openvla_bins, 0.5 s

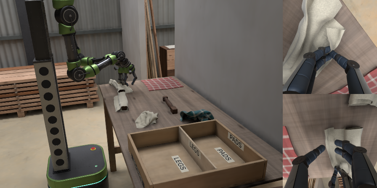R -89 -82 2011, 3 92 39, -97 13 -22, 24, tips 0 -21 145, 12 20 147, -12 19 146. L -147 -94 2154, 4 94 35, 60 -30 74, 0, tips 0 7 146, 12 -4 148, -12 -1 147. Base. Camera 685, -4 -94 -35

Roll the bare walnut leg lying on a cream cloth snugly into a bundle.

128 128 128 128 128 128 47 128 128 128 128 128 128 128 128 128 134 118 126 129 148 136 0 128 128 128 128 128 128 128 128 128 128 128 128
